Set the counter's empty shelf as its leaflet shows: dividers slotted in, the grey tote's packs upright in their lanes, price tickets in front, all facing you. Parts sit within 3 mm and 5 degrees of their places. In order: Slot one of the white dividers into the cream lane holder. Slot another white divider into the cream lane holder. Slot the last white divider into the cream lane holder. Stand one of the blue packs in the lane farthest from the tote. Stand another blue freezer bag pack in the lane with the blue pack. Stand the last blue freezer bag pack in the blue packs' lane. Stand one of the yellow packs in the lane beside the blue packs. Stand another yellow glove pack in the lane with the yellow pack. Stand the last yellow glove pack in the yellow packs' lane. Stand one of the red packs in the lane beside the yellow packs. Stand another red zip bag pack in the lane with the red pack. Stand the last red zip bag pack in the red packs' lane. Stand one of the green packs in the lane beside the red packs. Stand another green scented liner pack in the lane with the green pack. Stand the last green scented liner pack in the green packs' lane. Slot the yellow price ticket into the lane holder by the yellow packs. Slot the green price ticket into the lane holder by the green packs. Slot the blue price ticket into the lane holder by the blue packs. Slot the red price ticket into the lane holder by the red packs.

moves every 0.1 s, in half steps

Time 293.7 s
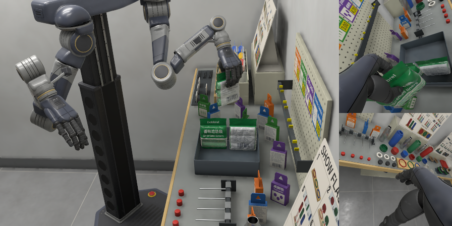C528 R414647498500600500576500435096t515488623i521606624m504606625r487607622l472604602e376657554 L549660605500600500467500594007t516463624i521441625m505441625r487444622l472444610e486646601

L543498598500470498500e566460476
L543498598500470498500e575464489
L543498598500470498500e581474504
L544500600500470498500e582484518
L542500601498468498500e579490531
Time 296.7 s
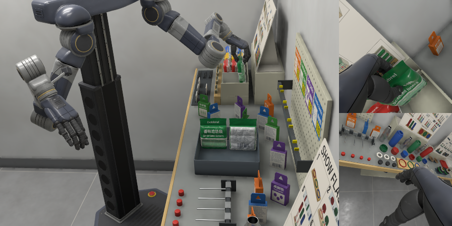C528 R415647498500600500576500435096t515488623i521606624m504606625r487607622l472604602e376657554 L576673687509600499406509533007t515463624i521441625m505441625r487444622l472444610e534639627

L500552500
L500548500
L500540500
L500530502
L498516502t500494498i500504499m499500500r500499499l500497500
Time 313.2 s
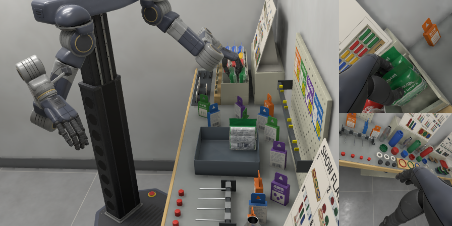C528 R415647498500600500576500435096t515488623i521606624m504606625r487607622l472604602e376657554 L566688688515599497404515523018t515470625i521437626m504437625r487439621l472436609e532640625

L498498502497496494500t500507499i500492499m500492499r500489500l500491500
L498484500500498500500m500492500l501491500
L500468502500498504500i500497500
L500458502500500504500
L500454502501500506500
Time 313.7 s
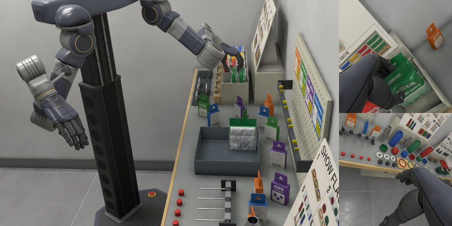C528 R415647498500600500576500435096t515488623i521606624m504606625r487607622l472604602e376657554 L566681688513599498403514521034t515478624i521429625m504429625r487429621l473427609e533638624

L504448500501500512500e514482499
L506444499503500516500e516478500
L506450501503500516500e514482501
L506462501501500512500
L504480502501500508500
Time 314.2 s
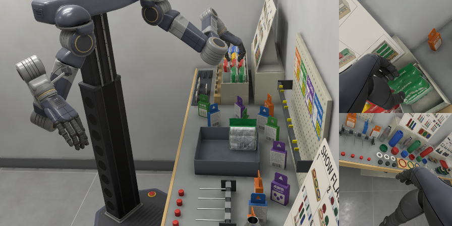C528 R415647498500600500576500435096t515488623i521606624m504606625r487607622l472604602e376657554 L567669688501600500402501521034t515478624i521429625m504429625r487429621l473427609e537634625

L500494502
hold
hold
hold
hold
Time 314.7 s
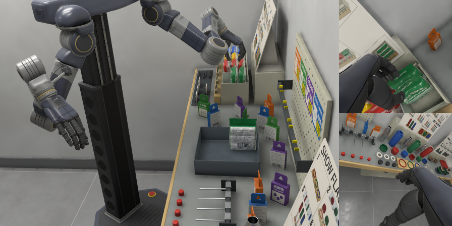C528 R415647498500600500576500435096t515488623i521606624m504606625r487607622l472604602e376657554 L567668688500600500402500521034t515478624i521429625m504429625r487429621l473427609e537633625

hold
L500500478500510500500
L499502452500520500500i500499500r500501500l500501500
L500502432500528500500t500496500i500502500m500501500
L500502418500534500500t500499500e466502455
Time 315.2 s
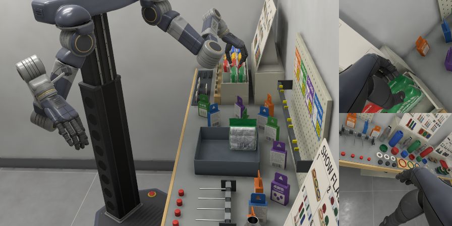C528 R415647498500600500576500435096t515488623i521606624m504606625r487607622l472604602e376657554 L568669676500600501407500538032t515476624i521429625m504429625r487429621l473427609e532635619

L502502413500536502500t500497500i500501500e461500453
L502502413500536502500t500502500e458504458
L500504416498536500500t500497500i500501500m500501500e458504462
L500504414498536500500t500502500i500499500m500499500r500501500l500501500e456502464
L502502413500536502500t500497500i500502500m500501500e457502466
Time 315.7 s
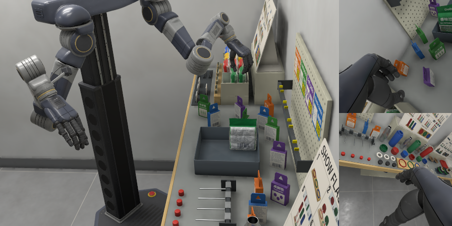C528 R415647498500600500576500435096t515488623i521606624m504606625r487607622l472604602e376657554 L568670651499600501426499567030t515475624i521430625m504430625r487430621l473428609e521636608

L502502413500536502500t500501500i500499500m500499500e459502470
L502504413500536500500t500496500i500502500m500501500e461500474
L502502415500536500500t500500501i500501500m500501500l500501500e464498477
L502502415500536500500t500498500m500501500e466498481
L502504413500536500500t500501500m500502500r500501500e468498483
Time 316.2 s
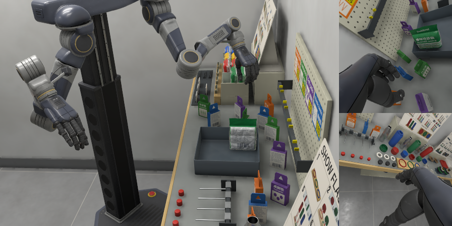C528 R415647498500600500576500435096t515488623i521606624m504606625r487607622l472604602e376657554 L569671626499600503454497589027t515473624i521432625m504431625r488430621l473429609e510636600

L502502413500536500500e474496484
L502502415500536500500i500499500m500499500l500501500e481494488
L502502415500536500500t500496500i500502500m500499500e483494490
L500502416500536500500t500499500i500501500m500501500r500501500e487492491
L500502416500536500500t500497500e491492491
